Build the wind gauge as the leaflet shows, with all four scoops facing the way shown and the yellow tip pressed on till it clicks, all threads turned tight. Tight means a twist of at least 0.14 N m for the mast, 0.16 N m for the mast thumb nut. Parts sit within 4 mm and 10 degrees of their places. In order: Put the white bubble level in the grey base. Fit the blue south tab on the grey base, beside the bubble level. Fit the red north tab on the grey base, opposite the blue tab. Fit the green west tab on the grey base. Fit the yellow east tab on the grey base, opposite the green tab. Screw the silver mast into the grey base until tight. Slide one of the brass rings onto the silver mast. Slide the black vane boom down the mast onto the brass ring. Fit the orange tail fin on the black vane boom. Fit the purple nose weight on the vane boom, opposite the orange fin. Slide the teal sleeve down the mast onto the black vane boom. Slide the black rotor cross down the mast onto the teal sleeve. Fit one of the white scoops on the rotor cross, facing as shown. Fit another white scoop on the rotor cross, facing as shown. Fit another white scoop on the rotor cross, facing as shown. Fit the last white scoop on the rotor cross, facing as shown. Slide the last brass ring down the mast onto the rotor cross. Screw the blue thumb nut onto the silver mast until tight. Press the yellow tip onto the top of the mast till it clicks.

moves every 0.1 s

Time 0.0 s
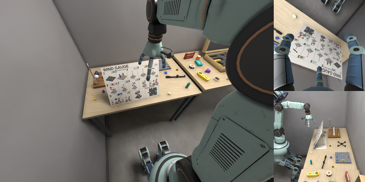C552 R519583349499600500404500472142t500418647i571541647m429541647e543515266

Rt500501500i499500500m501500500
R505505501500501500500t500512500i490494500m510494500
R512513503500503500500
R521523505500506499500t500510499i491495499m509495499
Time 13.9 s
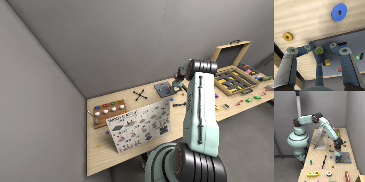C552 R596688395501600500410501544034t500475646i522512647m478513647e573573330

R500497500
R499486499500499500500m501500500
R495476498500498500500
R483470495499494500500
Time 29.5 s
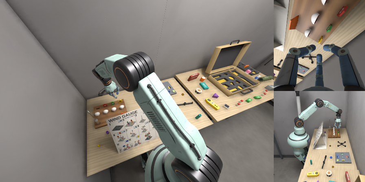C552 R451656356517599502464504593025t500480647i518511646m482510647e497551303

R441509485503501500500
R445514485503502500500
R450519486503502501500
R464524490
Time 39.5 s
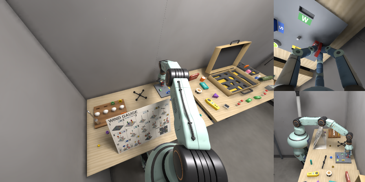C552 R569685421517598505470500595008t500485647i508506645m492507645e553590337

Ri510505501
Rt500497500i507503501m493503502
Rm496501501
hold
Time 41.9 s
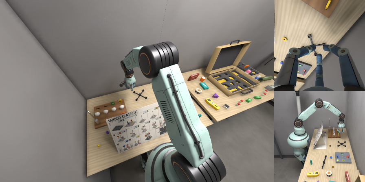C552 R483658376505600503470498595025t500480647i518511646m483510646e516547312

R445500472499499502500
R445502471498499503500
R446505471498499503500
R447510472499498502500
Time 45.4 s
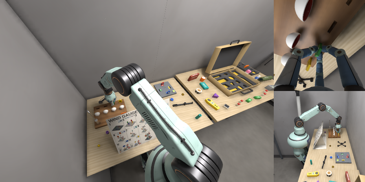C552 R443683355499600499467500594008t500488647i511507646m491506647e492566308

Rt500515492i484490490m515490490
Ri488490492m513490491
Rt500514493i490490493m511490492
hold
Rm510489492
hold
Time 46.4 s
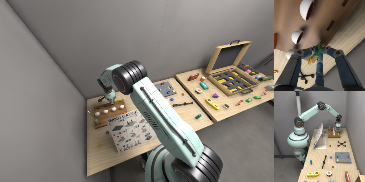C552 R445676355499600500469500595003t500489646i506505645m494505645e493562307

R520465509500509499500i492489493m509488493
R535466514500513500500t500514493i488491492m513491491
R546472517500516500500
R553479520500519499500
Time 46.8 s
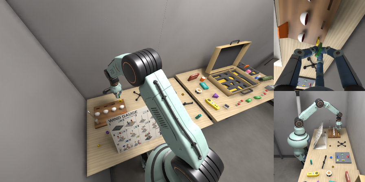C552 R461662362499600500490500600003t500489646i506506645m494506645e503550307

R555487521499521499500
R556491521499522499500
R557494522500522499500
R558497522500523500500
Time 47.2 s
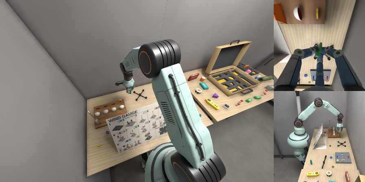C552 R483659370500600499519501598003t500489646i506506645m494506645e516545310

R557500521500524500500
R557501521500524499500
R556503521500524499500
R557505522500524500500
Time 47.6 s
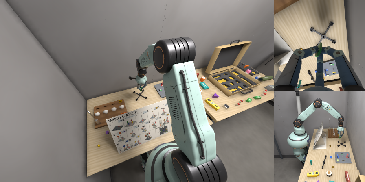C552 R511660381499600499557501582003t500489646i506506645m494506645e528544314

R557507522500524500500
R557508522500523499500
R557509522501522499500
R556510522501521499500
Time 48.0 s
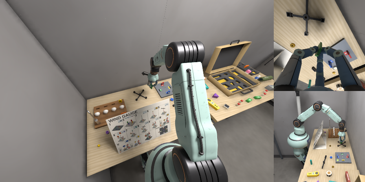C552 R536663391499600499582501558002t500489647i506506645m495506645e540549320

R554514520501519499500
R553519519501518499500
R544523516500514499500
R531526512500510499500
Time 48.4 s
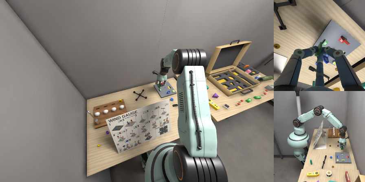C552 R557672398499600499593501536002t500489647i506506645m495506645e551559327

R518524507501506499500
R507519503
R501512500
R499505500
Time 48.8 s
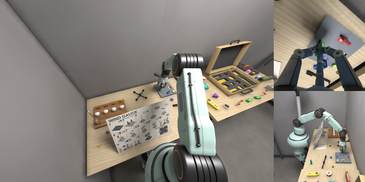C552 R560679400500600500595500533002t500489647i506506645m495506645e554565330

hold
hold
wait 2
R501501500500501502500
R501503500499501505500
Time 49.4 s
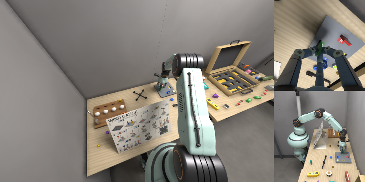C552 R560679400500600500595500533002t500489647i506506645m495506645e554565330

R501504500498501506500
R501505500
R500505500500500501500
R500505500
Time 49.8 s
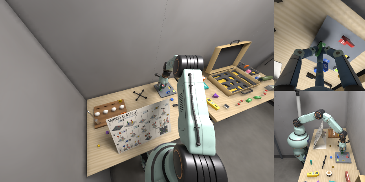C552 R560681400494600499595507532002t500489647i506506645m495506645e556568331

R500505499
R500506500
R500506500
R500505500
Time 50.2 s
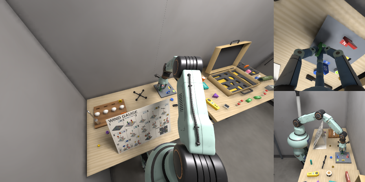C552 R560684400493600499595507532002t500489647i506506645m495506645e556569332

R500505500
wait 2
R500500500
hold
Rt500512494i490492493m510492493
Rt500505497i496497497m504497497
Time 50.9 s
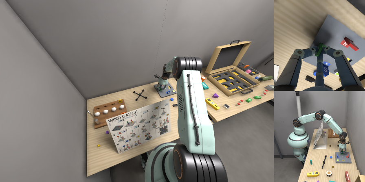C552 R560685400493600499595507532002t500489647i506506645m494506645e556570332

Rt500499500i501500500m499500500
Rt500497500i502501500m498501500
Rt500496500i504502500m496502500
Rt500492500i508504501m492504501
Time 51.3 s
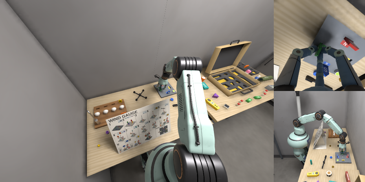C552 R560685400493600499595507532008t500485647i508507645m492507645e556570332

Ri508503501m491503501
Rt500496499i507502501
Ri504501501m496501501
Rt500501500
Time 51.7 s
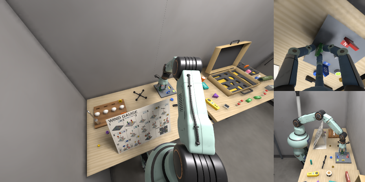C552 R560685400493600499595507532023t500479646i516510646m484510646e556570332

hold
Ri501500500m499500500
R500499500
R501491500
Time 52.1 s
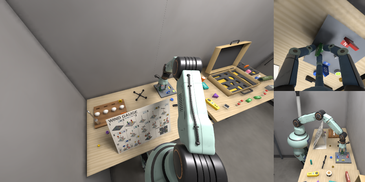C552 R560685400493600499595507532024t500480647i517510646m483510647e556570332

R501480500
R499472500500499500500
R496469498500498500500
R484468494500493500500
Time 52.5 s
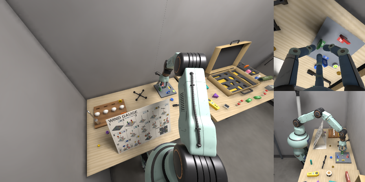C552 R560674399494600499594506533024t500480647i517510646m482510647e556563329

R469469488500488500500
R455474483500483500500
R448480480500479500500
R445485479500476499500
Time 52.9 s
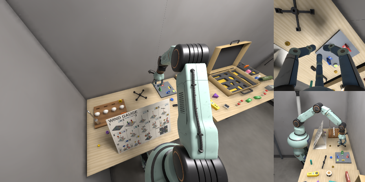C552 R542663393494600498583506555024t500480647i517510646m482510647e546551322

R444488478500475499500
R443490477500473499500
R444492478500472499500
R443494478500472499500
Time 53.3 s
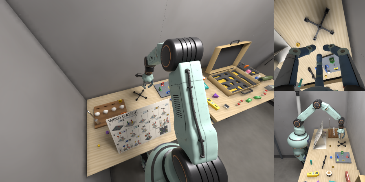C552 R517658383497600498555503584024t500480647i517510646m482510647e533545316

R443497479501472499500
R442499479501471500500
R443501479501472500500
R443503479501473500500
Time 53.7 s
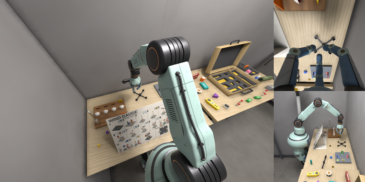C552 R492657373500600499514501599024t500480647i517510646m482510647e521543310

R443506479500474500500
R445511480500477500500
R447516480501479500500
R459520484500483501500
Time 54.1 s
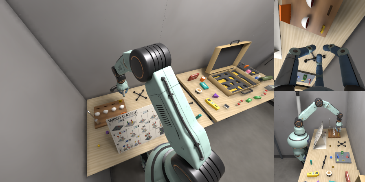C552 R468662364501600500478500598024t500480647i517510646m482510647e508548308

R472524489500489501500
R485523494500494501500
R495517498
R500509500
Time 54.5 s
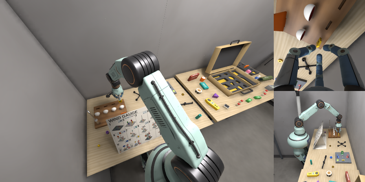C552 R460671361501600500467500594024t500480647i517510646m482510647e502554309

hold
R500501500
hold
R500500500
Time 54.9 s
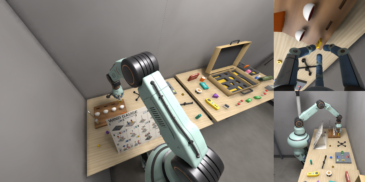C552 R460672361500600500467500595024t500480647i517510646m482510647e502554309

hold
hold
R500508501
R501516501
R501520500
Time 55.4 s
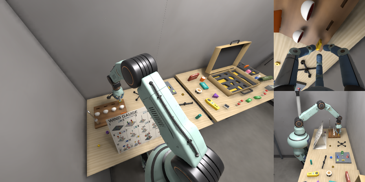C552 R460677361500600500468500595024t500480647i517510646m482510647e501557310

R500519500500500501500
R500517500
R500512500
R500506500
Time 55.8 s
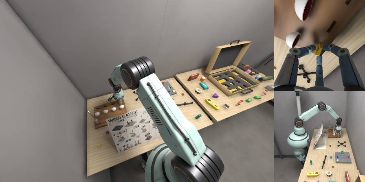C552 R460683361499600500468500595024t500480647i517510646m482510647e500561312

hold
hold
Rt500505500i496498500m504497500
hold
Rt500505500i496498500m504498500
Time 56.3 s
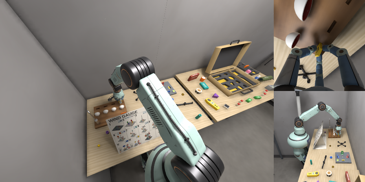C552 R460683361499600500468500595017t500484647i515509646m485508647e500561312

Rt500505500i496497500m505498500
Rt500505500i496498500m505498500
Rt500505500i496497500m505497500
Rt500500499i495497500m500499500
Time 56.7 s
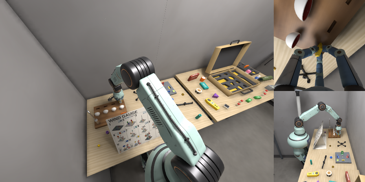C552 R460683361499600500468500595010t500488648i511507647m489507648e500561312

hold
Rt500500499i494496499
Rt500508497i495496496m508495496
Rt500513495i490493493m514492493
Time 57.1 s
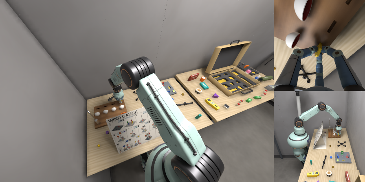C552 R460683361499600500468500595006t500488647i507506647m491506646e500561312

Rt500516492i486491489m517490489
Ri486490490
Rm513490491
R500500500t500514493
Rm512490492
hold
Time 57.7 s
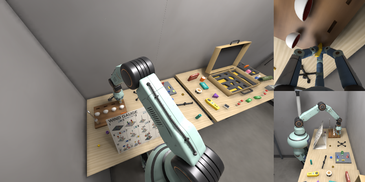C552 R460683361499600500468500595003t500489647i506506646m494506645e500561312

R500498500
R500491500
R501483501
R508476503500503500500
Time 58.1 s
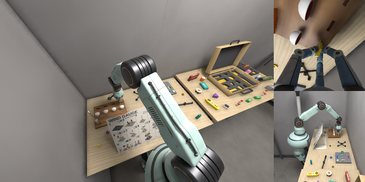C552 R461678361499600500468500595003t500489647i506506646m494506645e501558311

R518472507500507499500m513490491
R533473512500511499500
R545478517500514499500
R553484520500517499500
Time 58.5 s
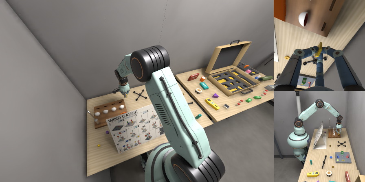C552 R476667367500600500486500599003t500489647i506506646m494506645e510550311

R556488521500519499500
R557491521499521499500
R556493520499521499500
R556495521500521499500
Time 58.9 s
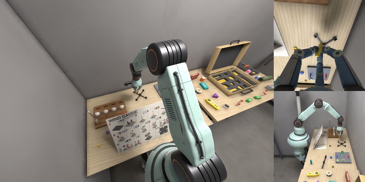C552 R499664375501600499513501599003t500489647i506506646m494506645e523546314

R556496521501521499500
R557497521500522500500
R557498521500522500500
R556500521500521499500
